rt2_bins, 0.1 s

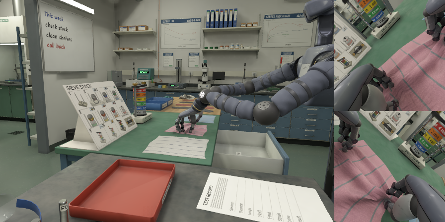R 650 -89 835, 4 1 -100, 99 14 4, 0, tips 19 48 120, 23 61 126, 4 56 125, -13 52 122, -28 54 109. L 670 98 835, 4 -1 -100, -96 27 -4, 30, tips 15 -24 124, 21 -66 126, 4 -73 126, -13 -69 123, -28 -76 110. Base. Camera 466 1261 1150, 25 -95 -18, -97 -26 1

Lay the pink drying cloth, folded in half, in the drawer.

0 128 128 128 128 128 128 255 128 128 128 128 128 128 128 128 128 128 128 128 128 128 128 128 128 129 128 128 128 94 128 130 128 128 122 126 128 127 128 128 128 128 127 127 129 128 128 128
